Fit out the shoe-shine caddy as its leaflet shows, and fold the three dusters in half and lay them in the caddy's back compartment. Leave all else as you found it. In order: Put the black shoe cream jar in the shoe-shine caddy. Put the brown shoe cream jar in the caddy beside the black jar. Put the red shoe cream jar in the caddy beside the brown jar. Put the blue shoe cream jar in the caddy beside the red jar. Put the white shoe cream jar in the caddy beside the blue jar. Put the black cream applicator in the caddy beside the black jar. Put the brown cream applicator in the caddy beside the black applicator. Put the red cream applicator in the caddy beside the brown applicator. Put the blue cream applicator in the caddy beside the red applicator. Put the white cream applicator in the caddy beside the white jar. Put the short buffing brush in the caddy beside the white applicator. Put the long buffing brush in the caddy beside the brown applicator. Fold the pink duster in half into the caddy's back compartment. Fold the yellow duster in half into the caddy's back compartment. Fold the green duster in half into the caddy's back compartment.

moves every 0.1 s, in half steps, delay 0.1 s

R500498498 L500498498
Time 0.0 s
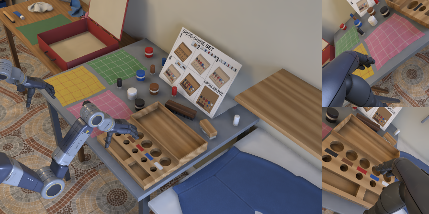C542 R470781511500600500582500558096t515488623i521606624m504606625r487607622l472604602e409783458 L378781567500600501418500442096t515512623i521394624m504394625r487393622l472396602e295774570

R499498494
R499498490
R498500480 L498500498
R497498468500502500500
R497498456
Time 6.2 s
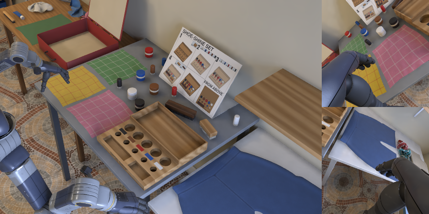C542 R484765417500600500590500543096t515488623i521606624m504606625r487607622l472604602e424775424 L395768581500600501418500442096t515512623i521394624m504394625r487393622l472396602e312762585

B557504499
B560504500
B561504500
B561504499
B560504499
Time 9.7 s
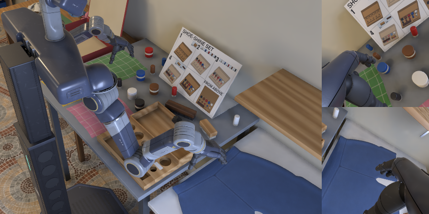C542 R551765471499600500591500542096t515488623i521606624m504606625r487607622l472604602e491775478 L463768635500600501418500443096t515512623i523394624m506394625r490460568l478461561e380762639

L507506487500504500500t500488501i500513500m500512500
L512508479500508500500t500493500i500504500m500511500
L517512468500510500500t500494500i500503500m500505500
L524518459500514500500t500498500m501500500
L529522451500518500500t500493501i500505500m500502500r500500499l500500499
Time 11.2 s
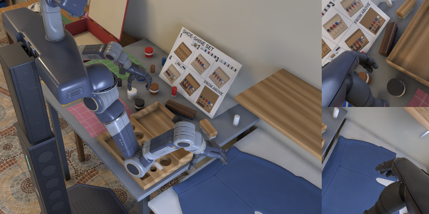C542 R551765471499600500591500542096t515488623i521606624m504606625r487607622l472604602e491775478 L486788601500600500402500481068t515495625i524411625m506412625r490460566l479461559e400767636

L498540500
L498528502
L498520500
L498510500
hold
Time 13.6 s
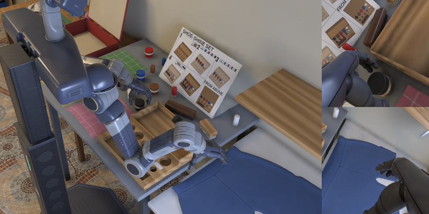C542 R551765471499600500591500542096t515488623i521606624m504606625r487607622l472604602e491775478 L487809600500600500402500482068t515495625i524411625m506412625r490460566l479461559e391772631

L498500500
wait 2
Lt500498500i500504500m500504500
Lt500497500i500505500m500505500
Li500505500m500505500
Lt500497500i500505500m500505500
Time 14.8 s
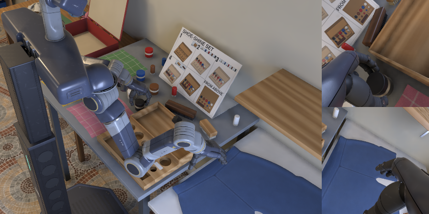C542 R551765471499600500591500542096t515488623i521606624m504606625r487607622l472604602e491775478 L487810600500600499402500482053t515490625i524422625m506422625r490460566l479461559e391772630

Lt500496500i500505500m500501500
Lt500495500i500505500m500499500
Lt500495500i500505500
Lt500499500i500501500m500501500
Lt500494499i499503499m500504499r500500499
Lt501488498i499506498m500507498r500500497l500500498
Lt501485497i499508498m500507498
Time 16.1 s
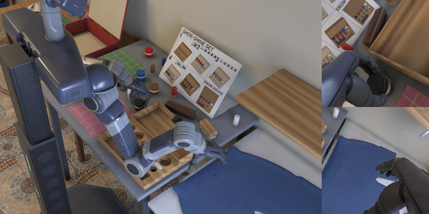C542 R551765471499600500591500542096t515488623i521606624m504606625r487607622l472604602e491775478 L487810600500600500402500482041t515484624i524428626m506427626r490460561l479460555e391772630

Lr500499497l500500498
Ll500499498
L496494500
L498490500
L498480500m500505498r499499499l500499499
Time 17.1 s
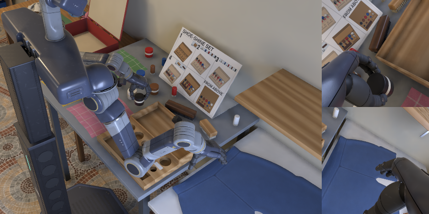C542 R551765471499600500591500542096t515488623i521606624m504606625r487607622l472604602e491775478 L487799600500600499401500483042t515484625i524428626m506427625r490458556l478459551e394770632

L491458469500512500500
L485476449500520500500e523490510
L481488434500524500500
L480494428500526500500
L480498426500528500500
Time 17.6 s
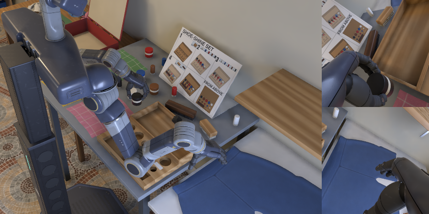C542 R551765471499600500591500542096t515488623i521606624m504606625r487607622l472604602e491775478 L484791589500600500400500496041t515484624i524429625m506427625r490457556l478459551e401768635

L480500426500528500500
L480500424500528500500
L480500426498528500500
L481502432498526500500
L484510441500522498500e525500491
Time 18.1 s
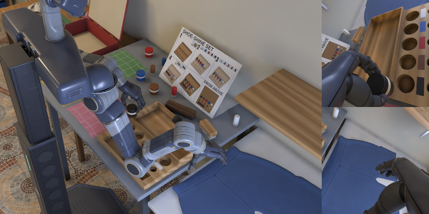C542 R551765471499600500591500542096t515488623i521606624m504606625r487607622l472604602e491775478 L479791567499600500403499525041t515484624i524429625m506427625r490457556l478459551e409769632

L488522461500514498500
L492532481498508500500
L495534492
L498530498
L498520498
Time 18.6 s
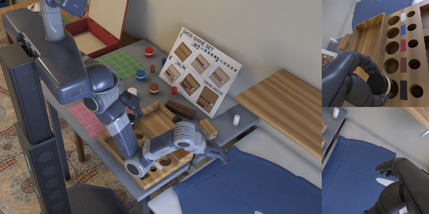C542 R551765471499600500591500542096t515488623i521606624m504606625r487607622l472604602e491775478 L477798559499600499406500534041t515484624i524429625m506427625r490457556l478459551e410770630

L496512498
hold
L498500502
L498498502
hold
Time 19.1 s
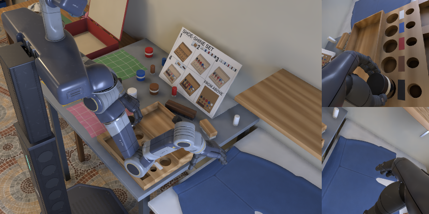C542 R551765471499600500591500542096t515488623i521606624m504606625r487607622l472604602e491775478 L477801559499600499406500534041t515484624i524429625m506427625r490457556l478459551e408771630

hold
L496500502
L498504502
L498506502
L498508500
L496508500
L496508500
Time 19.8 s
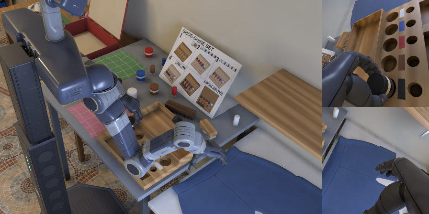C542 R551765471499600500591500542096t515488623i521606624m504606625r487607622l472604602e491775478 L477802559499600499406500534041t515484624i524429625m506427625r490457556l478459551e407771630

L496508500
L498508500
L498510500
L498510500
L498508500
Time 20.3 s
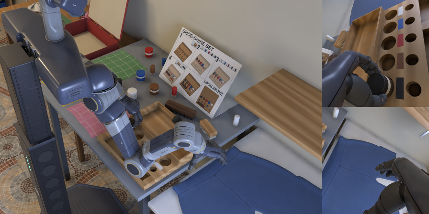C542 R551765471499600500591500542096t515488623i521606624m504606625r487607622l472604602e491775478 L477805559499600499406500534041t515484624i524429625m506427625r490457556l478459551e406771630

L496508500
L496508500
L498508500
hold
hold
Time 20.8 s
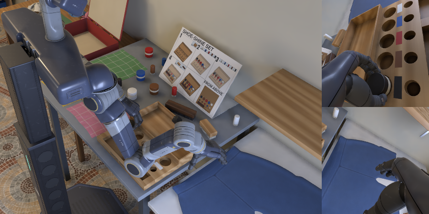C542 R551765471499600500591500542096t515488623i521606624m504606625r487607622l472604602e491775478 L477808559499600499406500534041t515484624i524429625m506427625r490457556l478459551e405771630

Lt501488499i500506499m500505499
Lt500496500i500502500m500502500
Lt500501500i500499500m500499500
Lt500502500i499498500m500498500
Lt500503500i500497500m500496500
Lt500503500i500496500m500495500
Lt500503500
Lt500500499m500495500
Lt500499500
Lm499495500
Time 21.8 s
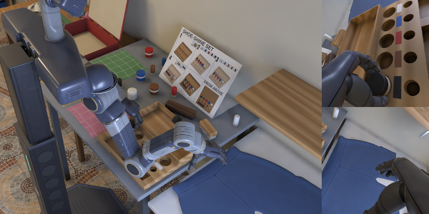C542 R551765471499600500591500542096t515488623i521606624m504606625r487607622l472604602e491775478 L477808559500600499406500534050t515488624i524423626m507424625r490457556l478459551e405771630

hold
L498496502
L498490502m499496501
L498480500
L498468498
L498456500i500497500m501500500r500501502l500501502
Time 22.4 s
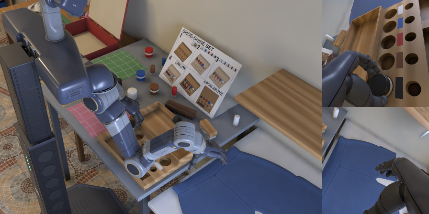C542 R551765471499600500591500542096t515488623i521606624m504606625r487607622l472604602e491775478 L477805559499600499406500534052t515488625i524423626m506419625r490457556l478459551e406771630

L498448502t500499500m501501500r500502506l501502505e524492503
L499446510502498500500r500501504l500501504e525488507
L505450524502494500500m500501500r500503504e519488508
L515466545500488500500t500499500r500502504l500500502e500490516
L523484566500484500500
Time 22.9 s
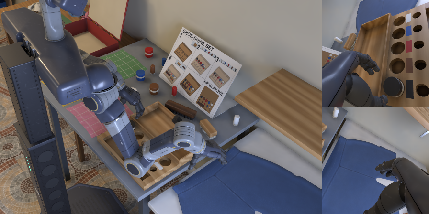C542 R551765471499600500591500542096t515488623i521606624m504606625r487607622l472604602e491775478 L479792563500600500405500531052t515487625i524421625m507420625r490460561l478460555e411769631

L526494578500482500500
L527496580500480500500r500500502l500500502
L527498580500480498500
L527498582500480498500r500499501
L527498582500480500500r500499501l501500501e486486518
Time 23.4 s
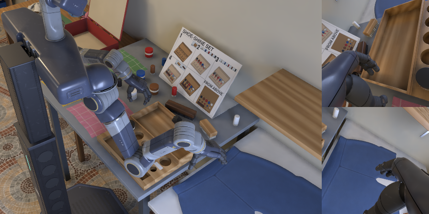C542 R551765471499600500591500542096t515488623i521606624m504606625r487607622l472604602e491775478 L486790584500600499401500513051t515486625i524421625m506420625r490461565l478460558e405767635

L529498581502480500500e492484519
L529498579502480500500
L527498580500480500500l500501501
L527498582500480500500
L527496582502480498500
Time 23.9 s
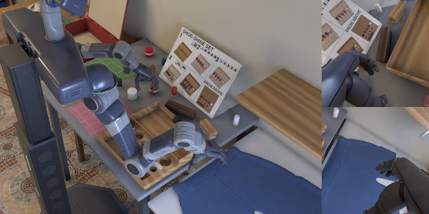C542 R551765471499600500591500542096t515488623i521606624m504606625r487607622l472604602e491775478 L495790606499600500400499495051t515486625i524421625m506420625r490460566l479461559e402764639

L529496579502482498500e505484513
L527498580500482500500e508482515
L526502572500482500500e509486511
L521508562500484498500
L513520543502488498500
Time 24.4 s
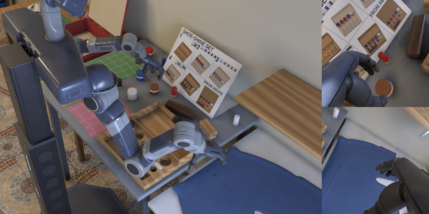C542 R551765471499600500591500542096t515488623i521606624m504606625r487607622l472604602e491775478 L503790627500600500403500478051t515486625i524421625m506420625r490460566l478461560e404760642

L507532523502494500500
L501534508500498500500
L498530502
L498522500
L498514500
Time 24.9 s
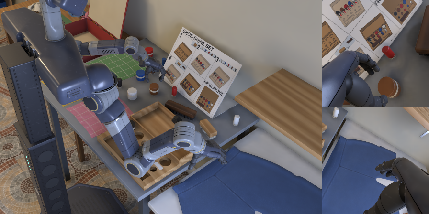C542 R551765471499600500591500542096t515488623i521606624m504606625r487607622l472604602e491775478 L504798632500600500404500474051t515486625i524421625m506420625r490460566l478461560e403762640

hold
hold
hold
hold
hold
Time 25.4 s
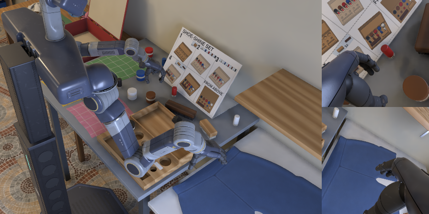C542 R551765471499600500591500542096t515488623i521606624m504606625r487607622l472604602e491775478 L504800632500600500404500474051t515486625i524421625m506420625r490460566l478461560e403763640

hold
hold
hold
L498500496t500505500i500494500m500495500
L495500490
L492498481t500505500
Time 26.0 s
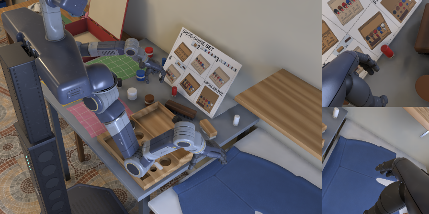C542 R551765471499600500591500542096t515488623i521606624m504606625r487607622l472604602e491775478 L504800632500600500404500474053t515487625i524419626m506419625r490460566l478461560e403763640

L491498471m500498500
L488498461500502500500e502504496
L487498453e502506496
L484498447500502500500e503510490
L484498441e504512485
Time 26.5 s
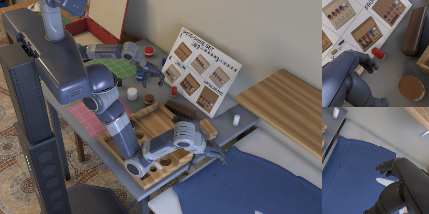C542 R551765471499600500591500542096t515488623i521606624m504606625r487607622l472604602e491775478 L502799622500600500403500475062t515492625i524415625m506414625r490460566l478461560e402765638

L484498443500502500500
L485500451
L490506467500502500500
L494514483
L495514492
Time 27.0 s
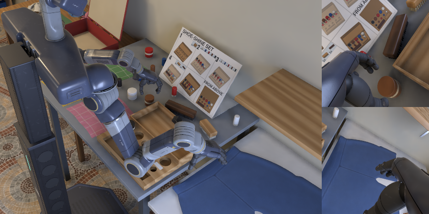C542 R551765471499600500591500542096t515488623i521606624m504606625r487607622l472604602e491775478 L499800610500600500403500476062t515492625i524415625m506414625r490460566l478461560e403768634

L496510498
hold
hold
hold
L498502500
L498508500
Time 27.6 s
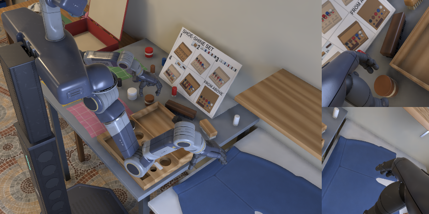C542 R551765471499600500591500542096t515488623i521606624m504606625r487607622l472604602e491775478 L499802609500600500403500476062t515492625i524415625m506414625r490460566l478461560e402769633

L498514500
L498518500
L500520500
L500520500
L498516500
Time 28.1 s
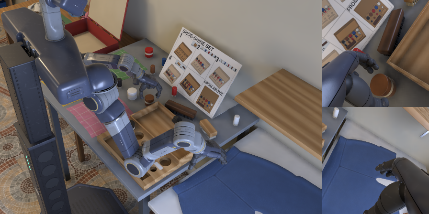C542 R551765471499600500591500542096t515488623i521606624m504606625r487607622l472604602e491775478 L499807609500600500403500476062t515492625i524415625m506414625r490460566l478461560e401771632

L498510500
hold
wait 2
Lt500495500i500505500m500505500
hold
Li500505500m500505500
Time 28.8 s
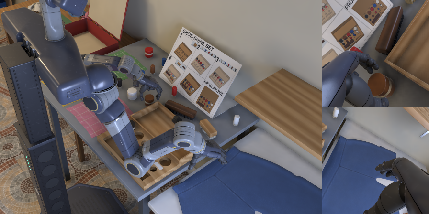C542 R551765471499600500591500542096t515488623i521606624m504606625r487607622l472604602e491775478 L499809609500600500403500476061t515491625i524416626m506415625r490460566l478461560e401771631

Lt500496500i500505500m500505500
Lt500496500i500505500m500505500
Lt500496500i500505500m500505500
Lt500496500i500505500m500505500
Lt500501500i500506500m500505500
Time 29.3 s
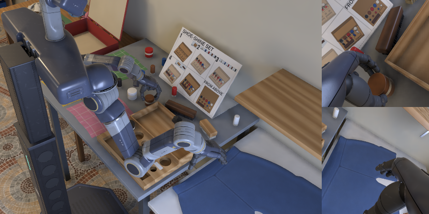C542 R551765471499600500591500542096t515488623i521606624m504606625r487607622l472604602e491775478 L499809609500600500403500476046t515485625i524424626m506424625r490460566l478461560e401771631

Li500506500m500501500
Lt500497499i500501499m500501499
Lt501489499i499502499m500503499r500500498l500499499
Lt501483498i499504499m500506498r500500497l501500497
Lt501484498i499506499m500507498l501499497
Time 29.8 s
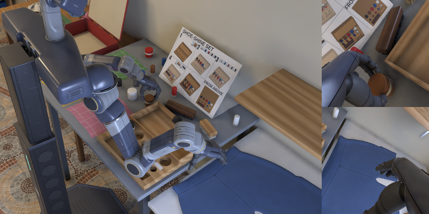C542 R551765471499600500591500542096t515488623i521606624m504606625r487607622l472604602e491775478 L499809609500600500403500476043t515485624i524427625m506426625r490460566l478461559e401771631

Li499508499m500508498r500500497
Lr500500497l501500498
Lt500485497l500500498
Lr500500497l500500498
L496496500
L496492500r500499497l500499498
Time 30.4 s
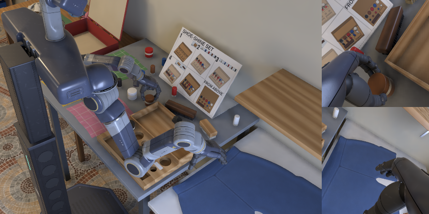C542 R551765471499600500591500542096t515488623i521606624m504606625r487607622l472604602e491775478 L499809609500600500403500476041t515483624i524428625m507427625r490460560l479460555e401771631

L498484500e507492511
L498474500e510488515
L498464500r499499498l500499498
L498452498
L496444496500502500500
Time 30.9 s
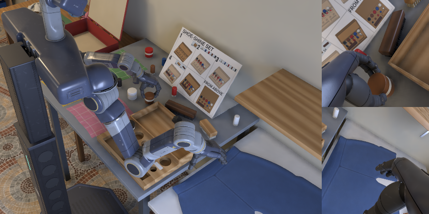C542 R551765471499600500591500542096t515488623i521606624m504606625r487607622l472604602e491775478 L499804609500600500403500476041t515483624i524428626m507427625r490459557l478459552e402769633

L496436496r500498499
L494442481500506500500
L490460459500512500500
L485478437500516500500e523492504
L482490422500520500500e524496497
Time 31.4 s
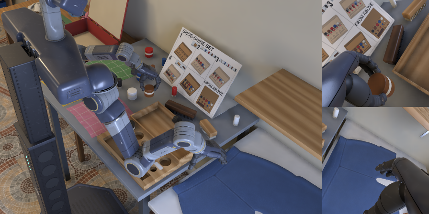C542 R551765471499600500591500542096t515488623i521606624m504606625r487607622l472604602e491775478 L498789604500600500402500481041t515483624i524428626m507427625r490457556l478458551e408766636

L481496416500524500500e525500491
L481500414500524500500e527504487
L479500414500524500500e531502485
L479498414498524500500e535500484
L481498414498524500500
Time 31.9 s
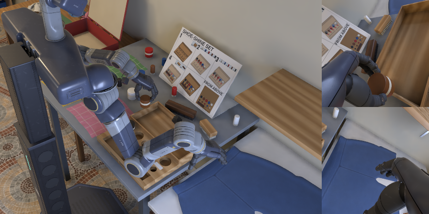C542 R551765471499600500591500542096t515488623i521606624m504606625r487607622l472604602e491775478 L494788582500600501400500502041t515483624i524428626m507427625r490457556l478458551e415766634

L481498414500524500500
L481498416500522500500
L481500416500522500500
L482504423498522500500
L483512437498518500500
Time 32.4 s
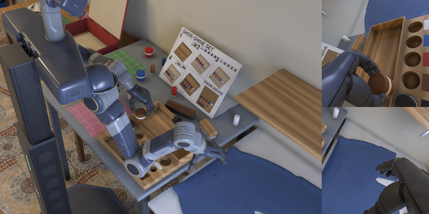C542 R551765471499600500591500542096t515488623i521606624m504606625r487607622l472604602e491775478 L489788558500600501403500524041t515483624i524428626m507427625r490457556l478458551e426766627

L487522457500512500500e513502487
L492534477500506498500e495506494
L495538490
L498534498
L498526500
